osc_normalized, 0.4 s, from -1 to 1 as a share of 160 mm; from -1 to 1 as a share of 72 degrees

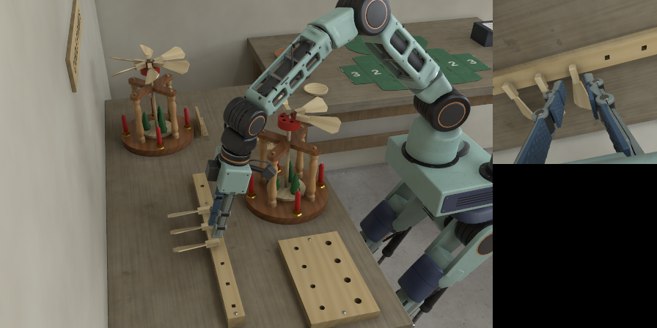R 648 111 97, 24 -2 -97, 5 100 -1, 30. Base. Camera 823 1000 900, -22 -79 -58, -96 27 -1

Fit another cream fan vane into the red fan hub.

[0.001, -0.002, -0.049, -0.002, 0.003, 0.002, 0.56, 0.000, 0.000, 0.000]
